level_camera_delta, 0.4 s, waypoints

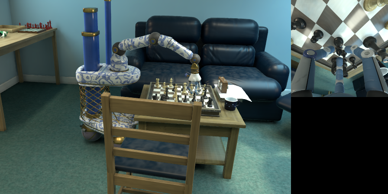R 390 716 1951, 8 100 -3, 99 -8 12, 29, tips 0 -23 146, 20 12 146, -19 11 147. Base. Camera 839, 1 36 93, 100 -3 0

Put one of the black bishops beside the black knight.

R500514500500500500491t500505500i497498500m504497500 B500500500
